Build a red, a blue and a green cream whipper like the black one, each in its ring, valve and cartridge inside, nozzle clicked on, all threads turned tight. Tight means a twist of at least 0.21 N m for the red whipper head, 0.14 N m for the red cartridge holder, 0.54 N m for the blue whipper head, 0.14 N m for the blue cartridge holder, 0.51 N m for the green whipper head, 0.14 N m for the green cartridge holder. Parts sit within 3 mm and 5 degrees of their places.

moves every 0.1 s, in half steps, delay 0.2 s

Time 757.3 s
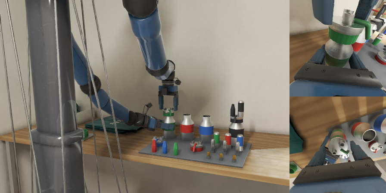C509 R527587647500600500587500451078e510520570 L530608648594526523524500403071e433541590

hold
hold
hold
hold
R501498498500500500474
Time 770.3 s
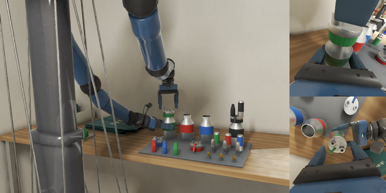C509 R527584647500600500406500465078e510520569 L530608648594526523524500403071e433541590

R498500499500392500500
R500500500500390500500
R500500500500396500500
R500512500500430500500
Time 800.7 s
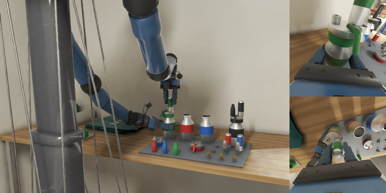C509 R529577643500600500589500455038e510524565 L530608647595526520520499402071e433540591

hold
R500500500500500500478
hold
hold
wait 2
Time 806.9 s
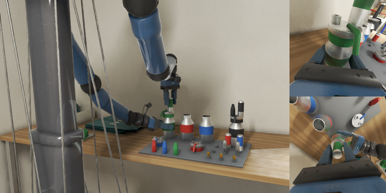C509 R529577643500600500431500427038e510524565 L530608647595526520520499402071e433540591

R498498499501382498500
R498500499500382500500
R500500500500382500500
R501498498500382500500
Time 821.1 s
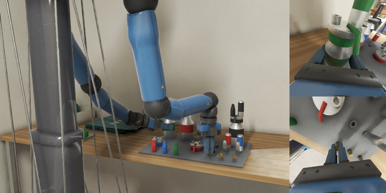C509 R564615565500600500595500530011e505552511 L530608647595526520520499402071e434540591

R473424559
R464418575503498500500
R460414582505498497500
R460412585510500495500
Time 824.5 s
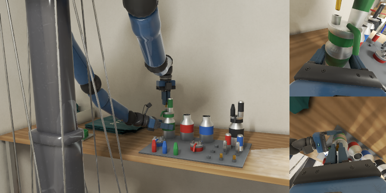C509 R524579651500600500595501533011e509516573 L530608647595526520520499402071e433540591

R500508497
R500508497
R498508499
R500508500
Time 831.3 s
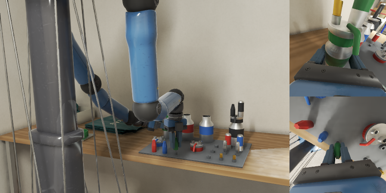C509 R528609581500600500593500536022e497553506 L530608647595526520520499402071e434540591

R472402571506502500500
R473406580510502498500
R473410585513502498500
R476412591513500498500
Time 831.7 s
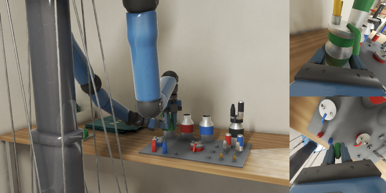C509 R523591595501600504594497535022e500552518 L530608647595526519520499402071e434540591

R481416595511500499500
R487420600511502499500
R494426604510502501500
R500434606
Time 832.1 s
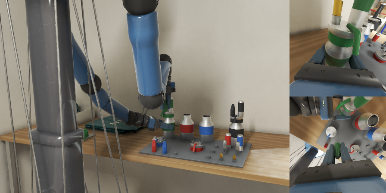C509 R520572616503599513594493533022e502546537 L530608647595526520520499402071e434540591

R507448610497500500500
R513468610492500501500
R518506595490502502500
R516540575490502502500
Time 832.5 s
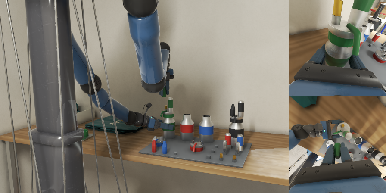C509 R522561643502599510594495533022e506530560 L530608647595526520520499402071e433540591

R512556545490500502500
R505554515490500502500
R503546500492500501500
R500536497494500500500
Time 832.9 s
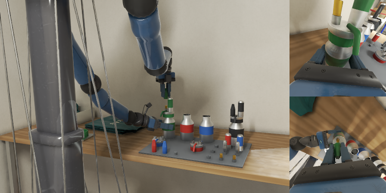C509 R524571651500600502595499532022e508518571 L530608647595526519520499402071e433540591

R500520497
hold
R500500497
hold
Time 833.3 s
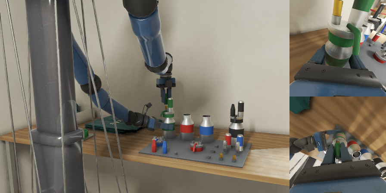C509 R524576651500600500595500532022e509516573 L530608647595526520520499402071e433540591

hold
R498502499
R498508499
R498514499
R498518499
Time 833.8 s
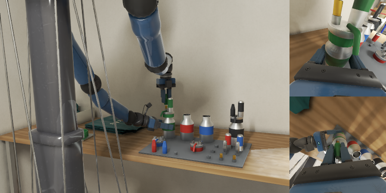C509 R524576651500600500595500532022e509516572 L530608647595526520520499402071e433540591

R498520499
R498522499
R500518500
R500514500
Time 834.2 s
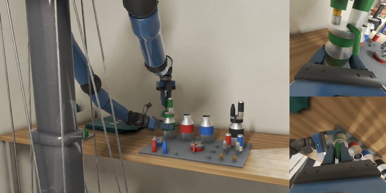C509 R524581651500600500595500532022e509516573 L530608647595526520520499402071e433540591

R498514499
R500518497
R500522497
R500526497
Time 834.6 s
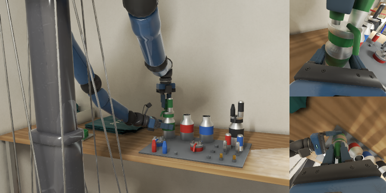C509 R524583651500600500595500532022e509515573 L530608647595526520521499402071e434540591

R500532497
R500536497
R500530497
hold
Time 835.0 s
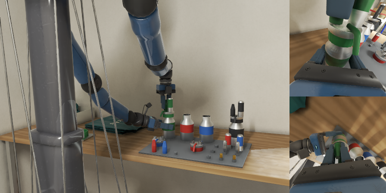C509 R524585651500600500595500532022e509514574 L530608647595526520521498402071e434539592

R500518494
R500506494
R501498496
R500494497
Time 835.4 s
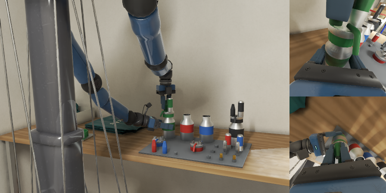C509 R524585651500600500595500532022e509516573 L530608647595526520521499402071e434540591

R500492497
hold
hold
R498498499500500500500
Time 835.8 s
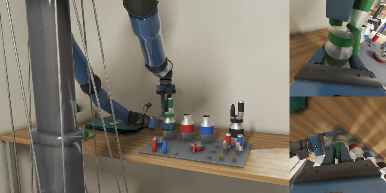C509 R524584651500600500595500532022e509516573 L530607647595526520520499402071e433540591

hold
hold
hold
hold
R498498499
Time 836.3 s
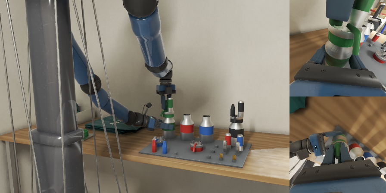C509 R524585651500600500595500532022e509516573 L530608647595526520520499402071e433540591

hold
hold
hold
R500498500500500500540
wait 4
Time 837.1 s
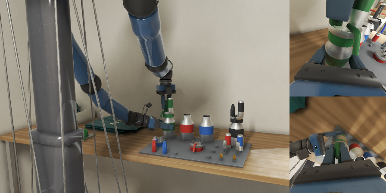C509 R524585651500600500595500532026e509516573 L530608647595526520520499402071e433540591

hold
R500500497
hold
R500498497
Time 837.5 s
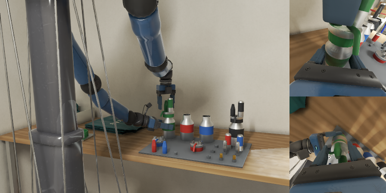C509 R524584651500600500595500532062e509516573 L530608647595526520520499402071e433540591

R498484499
R498468499
R498452499
R500438497503500500500
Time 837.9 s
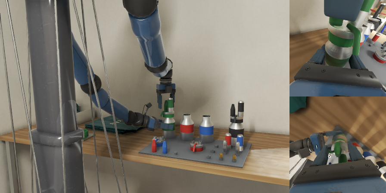C509 R524581651500600500595500532062e509517572 L530608647595526520520499402071e433540591

R507420482507498498500
R517410462507496498500
R540438439504496498500
R564480426501496498500
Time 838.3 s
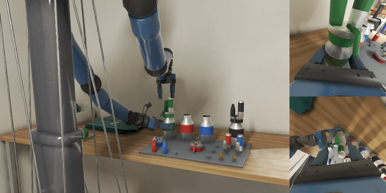C509 R526562646501600506594497534062e509522568 L530608647595526519520499402071e434540591

R577532442497496500500 L500486500
R577572469494496500500 L496472502
R569590488493498502500 L472464510500496500500
R555588501493498502500 L445464521501492498500
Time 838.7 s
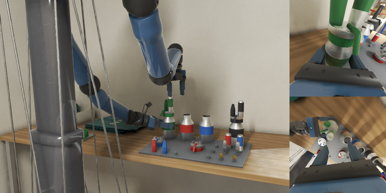C509 R543572635501600503593498537062e515529560 L529604648594527520521499402071e431542588

R534572503494498500500 L414464528500490497500
R520554501498498499500 L390462534500488497500
R508530499 L379464535501486498500
L378468534501486498500
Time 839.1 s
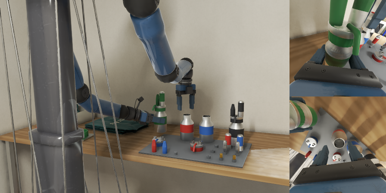C509 R550587636500600500592501538062e519525561 L509597655592526528529499404071e417549578

L376472530501486498500
R500498500500500500500 L374476526501486498500
L374478520501486498500
L372482516500486500500
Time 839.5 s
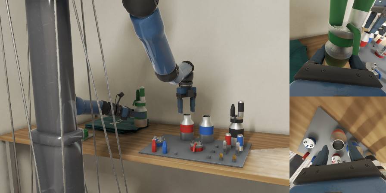C509 R550587635500600500592500538062e519525561 L485592661590526536538499407071e406552568

L372484510500486500500
L370486503501486498500
L369490495501486498500
L372492489501486498500
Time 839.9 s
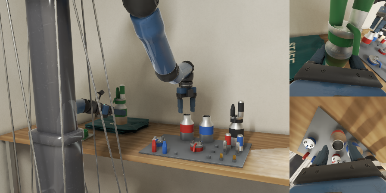C509 R550587636500600500592500538062e519525562 L456589663585526545547499412071e402553559

L373496482501486498500
L374500477502486501500
L373500472502486501500
L373504466500486500500
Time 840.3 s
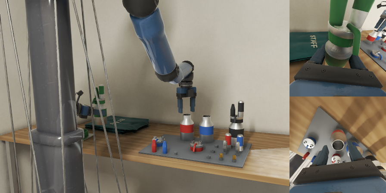C509 R550587636500600500592500538062e519525562 L428589660580526554556499417071e402553554

L375508460501486498500
L381510457501486498500
L391510458501486498500
L404512461502488501500
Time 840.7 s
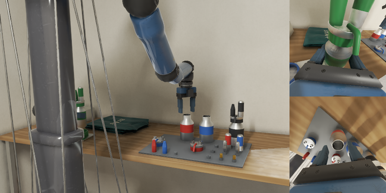C509 R550587636500600500592500538062e519525562 L400591652574526563565499424071e403553553

L426516470502492501500
L447516478500494500500
L472508489
hold
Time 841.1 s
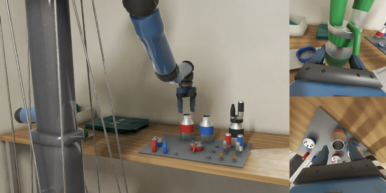C509 R550587636500600500592500538062e519525562 L383595645569526568570499429071e401553556

R501500498 L500498500
L500498500503500500500
hold
hold
